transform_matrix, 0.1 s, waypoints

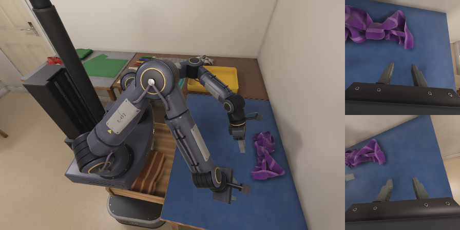R 551 -192 929, 54 18 -82, -12 -95 -29, 48. L 622 18 911, 32 -39 -86, -27 -91 31, 42. Base. Camera 381 -445 1589, -13 68 -72, 99 14 -5
right matrix: 0.833 -0.124 0.539 0.551 -0.258 -0.949 0.181 -0.192 0.490 -0.290 -0.822 0.929; gripper: 0.048
left matrix: 0.909 -0.266 0.322 0.622 -0.129 -0.912 -0.389 0.018 0.397 0.312 -0.863 0.911; gripper: 0.042
base: 0.000 0.000 0.000

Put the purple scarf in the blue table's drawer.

right matrix: 0.839 -0.030 0.543 0.563 -0.165 -0.966 0.201 -0.195 0.519 -0.258 -0.815 0.924
left matrix: 0.921 -0.189 0.341 0.636 -0.041 -0.916 -0.398 0.012 0.388 0.353 -0.851 0.905
base: 0.001 0.000 0.000
